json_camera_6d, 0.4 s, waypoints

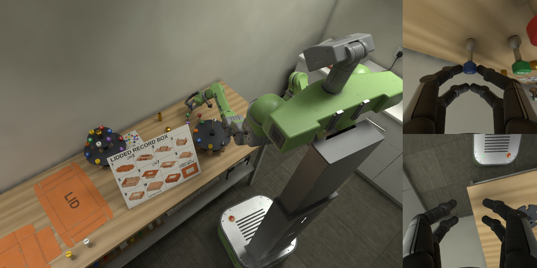R 491 -125 1612, -4 61 79, -90 33 -30, 46, tips 18 -31 146, 18 31 147, -18 31 147, -18 -31 147. L -80 -193 1724, -68 21 71, -35 75 -56, 22, tips 19 18 146, 18 -20 146, -18 -7 142, -18 8 142. Base. Camera 1324, 4 -61 -79
{"right": {"position": [0.491, -0.125, 1.612], "rotation": [0.440, 0.719, -0.539, -0.897, 0.325, -0.299], "gripper": 0.046, "thumb": [0.018, -0.031, 0.146], "index": [0.018, 0.031, 0.147], "middle": [-0.018, 0.031, 0.147], "ring": [-0.018, -0.031, 0.147]}, "left": {"position": [-0.080, -0.193, 1.724], "rotation": [0.648, 0.623, 0.439, -0.348, 0.754, -0.557], "gripper": 0.022, "thumb": [0.019, 0.018, 0.146], "index": [0.018, -0.020, 0.146], "middle": [-0.018, -0.007, 0.142], "ring": [-0.018, 0.008, 0.142]}, "base": [0.000, 0.000, 0.000]}

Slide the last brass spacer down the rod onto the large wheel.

{"right": {"position": [0.491, -0.125, 1.612], "rotation": [0.440, 0.719, -0.539, -0.897, 0.325, -0.299], "gripper": 0.046, "thumb": [0.018, -0.031, 0.146], "index": [0.018, 0.031, 0.147], "middle": [-0.018, 0.031, 0.147], "ring": [-0.018, -0.031, 0.147]}, "left": {"position": [-0.079, -0.194, 1.723], "rotation": [0.648, 0.623, 0.439, -0.348, 0.754, -0.557], "gripper": 0.033, "thumb": [0.019, 0.026, 0.146], "index": [0.018, -0.025, 0.146], "middle": [-0.018, -0.024, 0.146], "ring": [-0.018, 0.024, 0.146]}, "base": [0.000, 0.000, 0.000]}
